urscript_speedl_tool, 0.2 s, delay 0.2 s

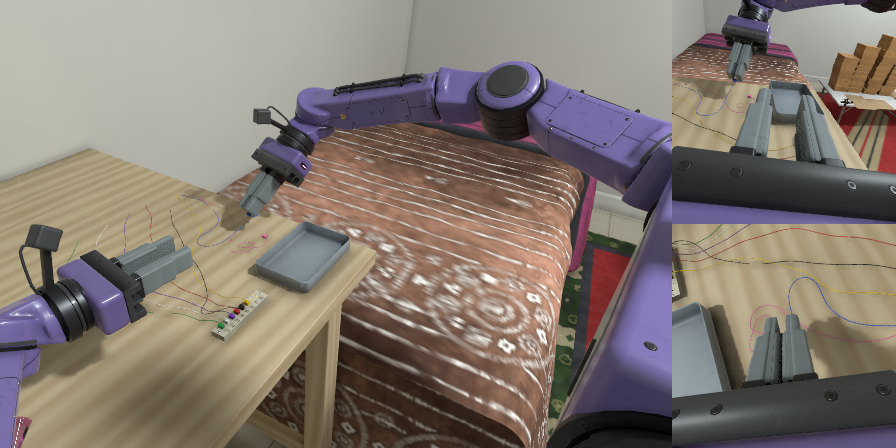R -131 431 712, -53 65 -55, -72 0 70, 7. L -192 372 486, 62 0 78, 78 0 -62, 26. Camera 486, 3 54 84, 100 -5 0

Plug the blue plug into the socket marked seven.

speedl(in_tool([0.095, -0.106, 0.093, 0.11, 0.67, -0.07]), a=5) # right
rq_move(243) # right
speedl(in_tool([0.000, 0.000, 0.000, 0.00, 0.00, 0.00]), a=5) # left
rq_move(185) # left
